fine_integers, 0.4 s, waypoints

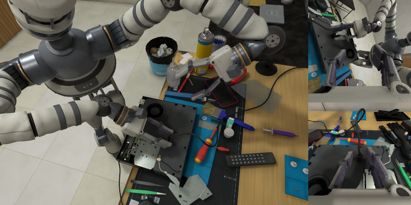R 451 176 857, 57 61 -55, 72 -69 0, 36. L 394 291 998, -25 -83 -50, -64 -25 73, 75. Camera 687 77 1440, -54 18 -82, 45 89 -10
45139,17596,85735,-22749,-9723,-12259,3599,39449,29148,99798,19091,-8780,1601,7481

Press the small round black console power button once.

44301,16724,86394,-22757,-9720,-12243,3596,39446,29134,99789,19091,-8774,1591,7481
